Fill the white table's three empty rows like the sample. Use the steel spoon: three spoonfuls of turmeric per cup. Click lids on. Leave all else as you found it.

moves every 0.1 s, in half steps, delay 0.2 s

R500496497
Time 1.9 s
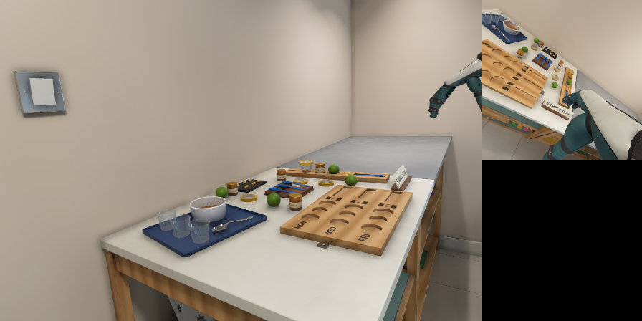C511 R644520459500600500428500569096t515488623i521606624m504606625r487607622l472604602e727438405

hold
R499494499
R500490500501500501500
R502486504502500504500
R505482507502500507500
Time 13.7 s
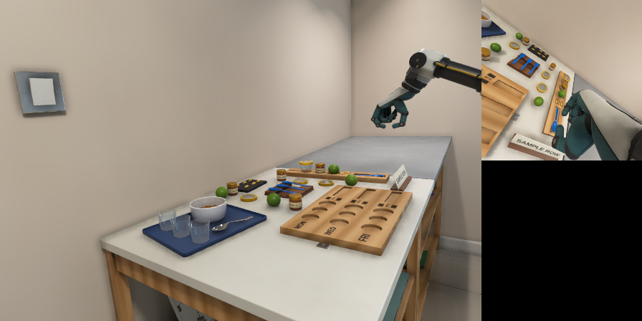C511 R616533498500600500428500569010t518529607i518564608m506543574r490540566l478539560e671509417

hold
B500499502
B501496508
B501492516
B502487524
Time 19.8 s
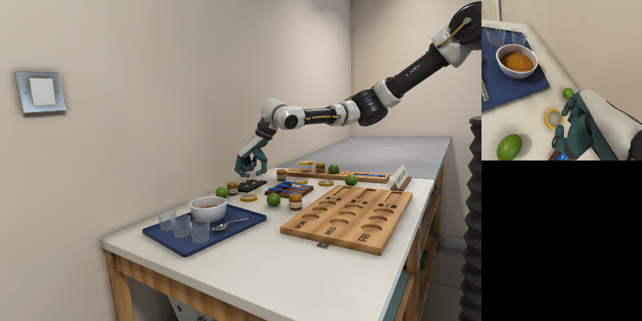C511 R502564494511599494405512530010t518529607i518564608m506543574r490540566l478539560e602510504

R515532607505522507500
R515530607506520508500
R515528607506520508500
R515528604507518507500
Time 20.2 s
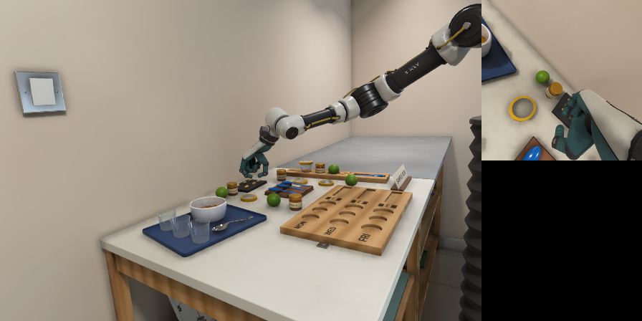C511 R505570514507600495410508543010t518529607i518564608m506543574r490540566l478539560e605507509

R513522583507514507500
R512516558506510505500
R508506529503506503500
hold
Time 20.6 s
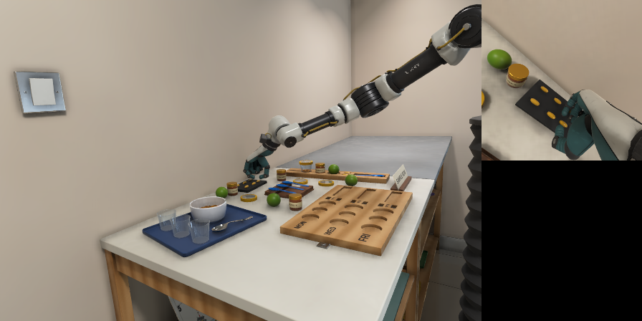C511 R507577535502600499416502554010t518529607i518564608m506543574r490540566l478539560e606507509

R503496497
hold
hold
hold
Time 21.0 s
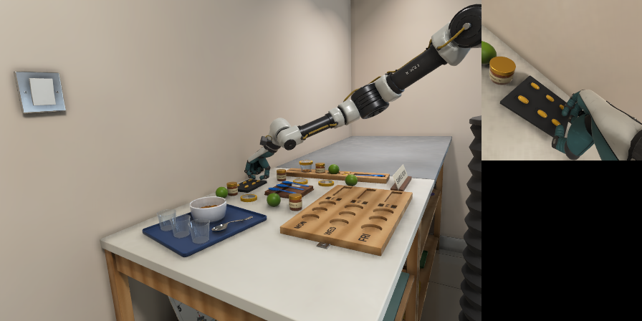C511 R508578539501600500417501556010t518529607i518564608m506543574r490540566l478539560e605508508

hold
R501494496
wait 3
R501508493500498503500
R501518490500496503500t500505500i501495500
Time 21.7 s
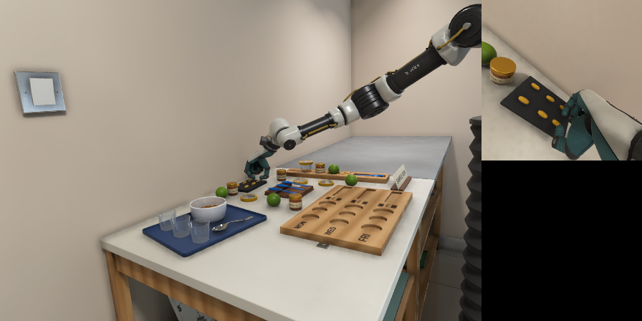C511 R507578539501600500417501556010t518529607i518564608m506543574r490540566l478539560e605508508

R502516489
R505510494i500496501
Rt500502500i500496501
Ri500496501
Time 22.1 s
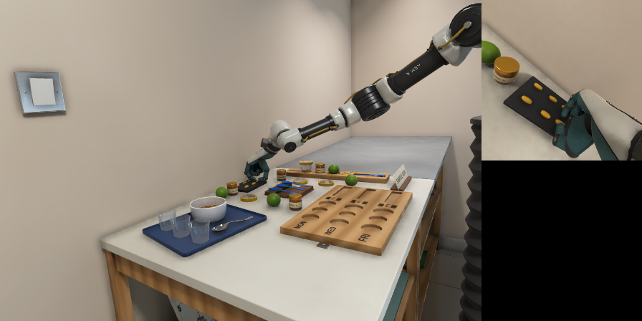C511 R507580538499600500416499554003t518534607i519559607m506543574r490540566l478539560e605510506

Rt500501500i501496501
Rt500497500i501496500
Rt500500499i500500499
Rt500503498i500498498m500500498r500501498l501500498
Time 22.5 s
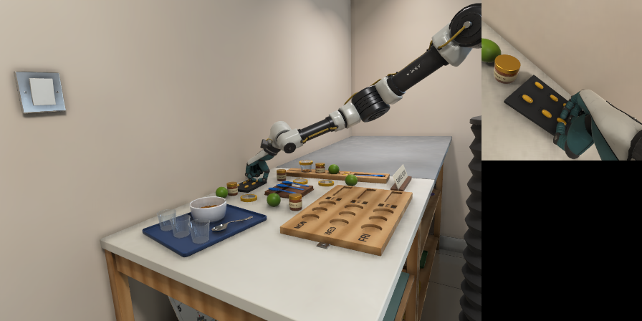C511 R507580538499600500416499554000t518534607i519556608m506543574r490540566l478539560e605510506

Rm500500497r500500497
R506498497i500498500m500500497l501500497
R504488498t500503499m500500497r500500497
R504476493i500497500m500500497r500500497l500500497
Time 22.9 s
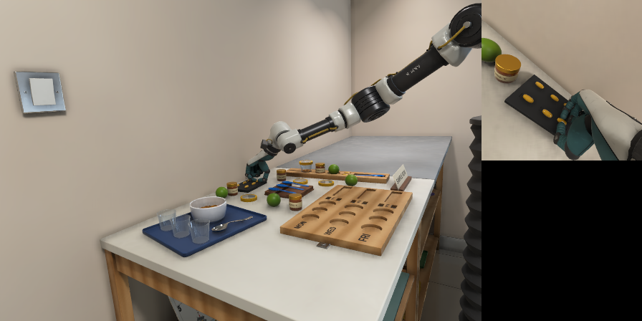C511 R507581538499600500416499554000t518535605i519556606m506544572r490540564l479539558e605510506

R504464469500502500500m500500497r500500497
R508458439500504500500t501503500i501496499m500500497r500500497l500501498
R509468408500508500500m500500497l500501498
R513482389501508499500t501504499m500500497r500501498
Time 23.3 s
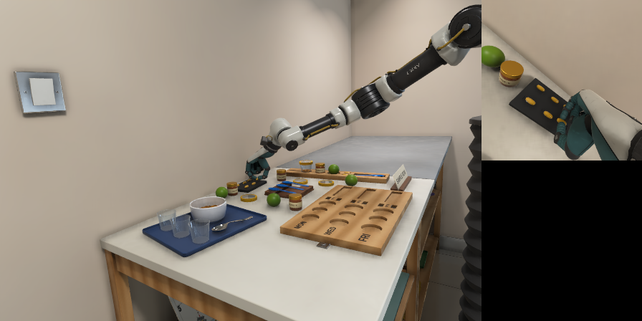C511 R507577534499600500417500555000t517535605i519555608m506544569r490540561l479539555e606508509

R522494382500508497500l500501498
R534494384499506499500
R547496394i500496497m500501499r499501499
R558498396500502500500
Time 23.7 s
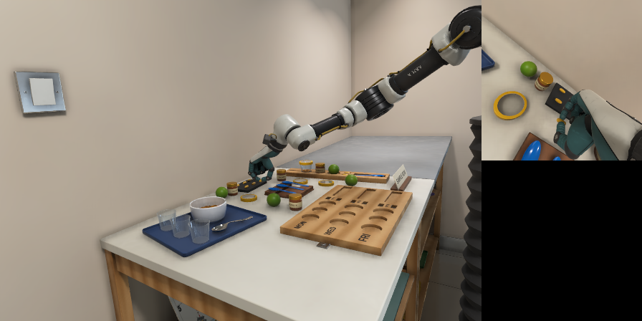C511 R510574512500600500420500560000t518536606i519555608m506544565r491541558l479541553e610510510

R567498401
R573498404
R577498408
R579500412
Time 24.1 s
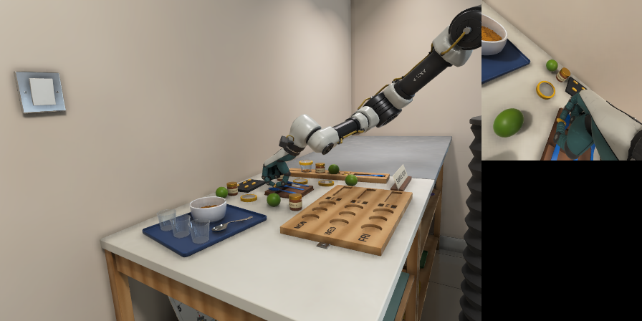C511 R522573491499600501421499561000t518535606i519555608m506545564r490541558l478541552e616516509

R583500413
R587498417
R593498426
R601500435
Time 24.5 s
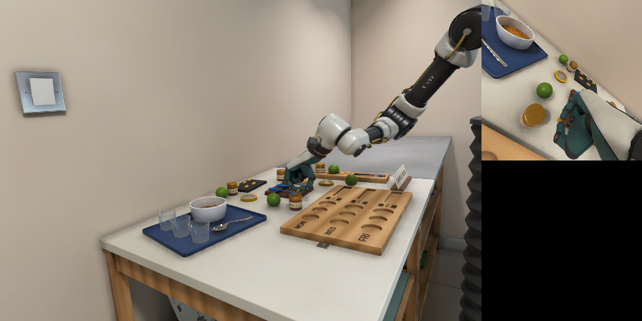C511 R538573474499600500421499561000t518535606i519555608m506545564r490541558l478541552e625526503

R607500452
R609502465
R593510477
R569518485
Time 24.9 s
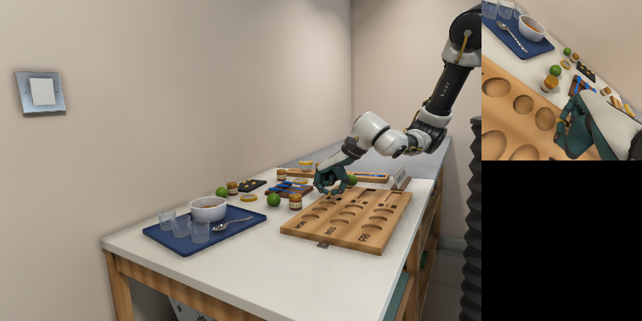C511 R559573462499600500421499561000t518535606i519555608m506545564r490541558l478541552e643538492

R538514492
R513506495
hold
hold
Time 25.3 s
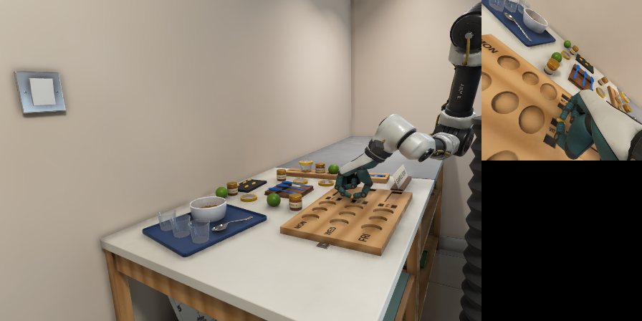C511 R571576459500600500421499561000t518535606i519555608m506545564r490541558l478541552e659541485

hold
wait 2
R498500496
hold
hold
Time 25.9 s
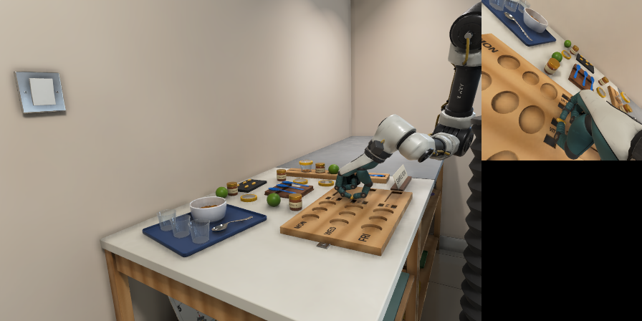C511 R571576459500600500421500561000t518535606i519555608m506545564r490541558l478541552e659541485

hold
R500506494500516500500
R501512490500528500500
R501510490500524500500
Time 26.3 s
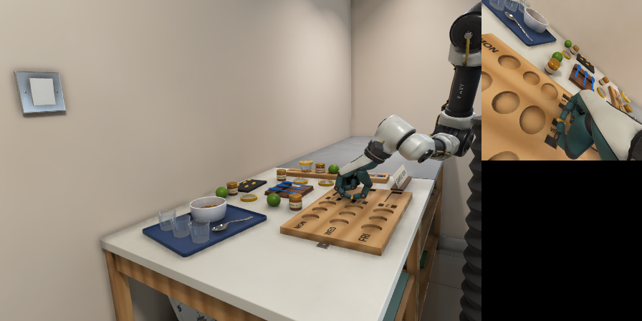C511 R571577459500600500421500561000t518535606i519555608m506545564r490541558l478541552e659541485

hold
hold
R501500499
hold
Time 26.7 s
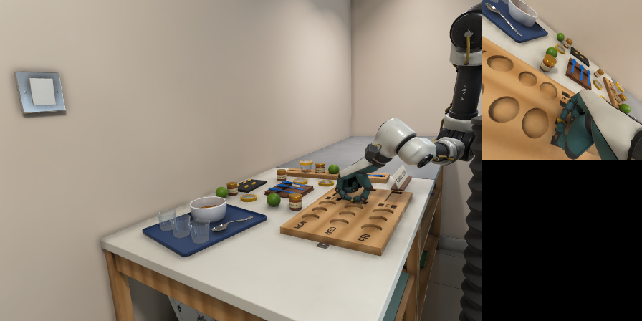C511 R571578458499600500430500571000t518535606i519555607m506545564r490541558l478541552e659544478

Rt500502499i501498499
Rt499500500i500500501
Rt500498500i500502500
Rt500496500i499504500
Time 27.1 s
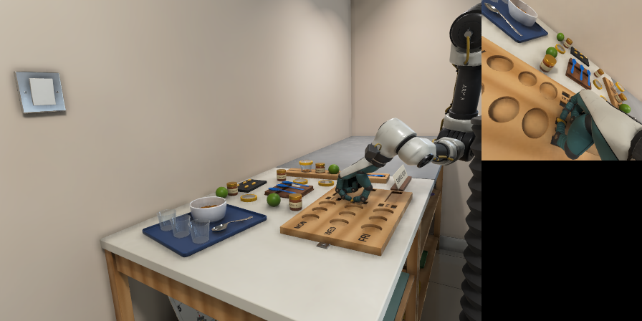C511 R571578458499600500430500571000t518535606i519555607m506545564r490541558l478541552e659544478

Rt500496500i499504500
hold
Ri499503501
hold
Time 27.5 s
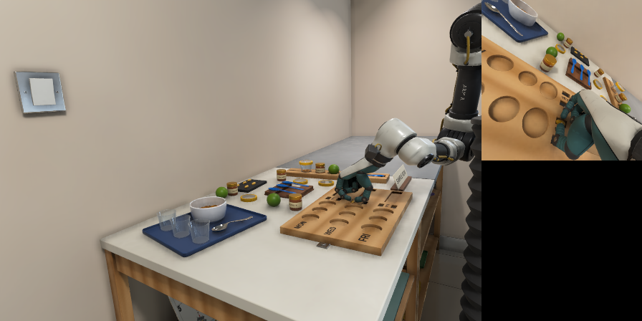C511 R571579458500600500430500571005t518532606i518558607m506545564r490541558l478541552e659544478

R490492505t500495501i499508501m500499504r500499502l500499502
R471482517i499508501m500500506r500498503l501498503
R446478532t500498500m500500506r500499506l500499505
R422484545t500501500i500501500m500500505
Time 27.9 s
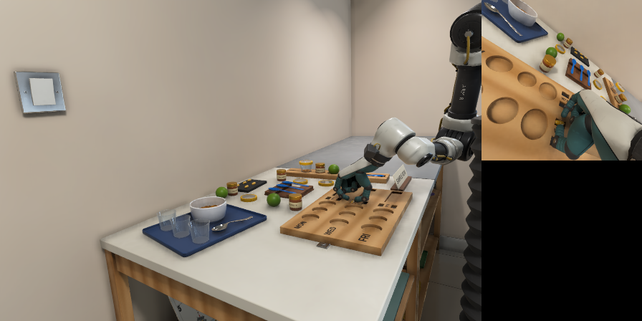C511 R570578459500600500430500571010t518529607i518563608m506544567r490541559l478540553e658544479

R410492556t500502500i500498500m500499504l500500503
R405496559r500500502
R405496559500500500500r500500502l501500502
R406496557
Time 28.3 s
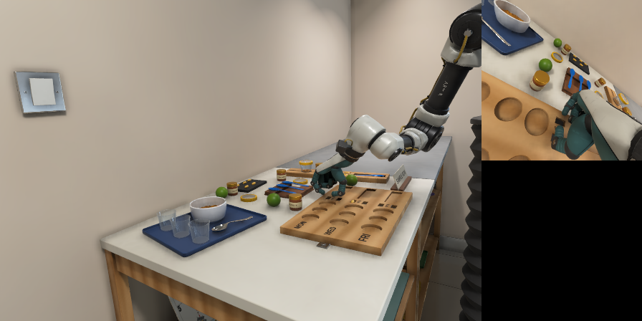C511 R552576471500600500430500571011t518529607i517565608m506543573r490540564l478539558e636534498

R409496560
R412496566
R416496570
R416496572
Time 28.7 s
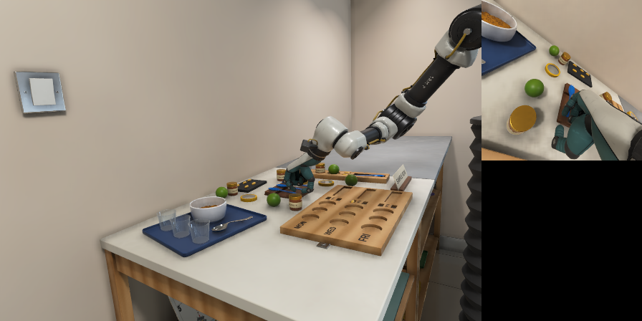C511 R533576484501600500430501571010t518529607i517565608m506543574r490540566l479539559e622524505

R419496575
R419496575
R425496581501496501500
R434498586501492501500
